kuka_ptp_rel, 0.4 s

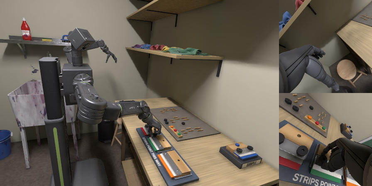R joints 99 93 -117 123 46 -54 64, 433 -418 58, 0 0 -100, 95 -31 0, 8, tips 4 25 104, 20 52 105, 6 38 59, -8 35 52, -18 34 46. L joints 38 119 -15 109 115 -70 10, 379 448 372, 0 0 -100, -100 0 0, 81, tips 13 10 103, 18 -89 104, 3 -90 105, -11 -90 102, -24 -88 86. Torso joints 665. Base. Camera 27 -1065 559, 39 87 -31, 92 -40 6

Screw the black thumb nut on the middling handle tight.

R: GRIP(0.0)
R: SET_thumb({thumb_x -0.4, thumb_y -7.4, thumb_z 1.0})
R: SET_index({index_x -3.5, index_y 8.3, index_z 3.1})
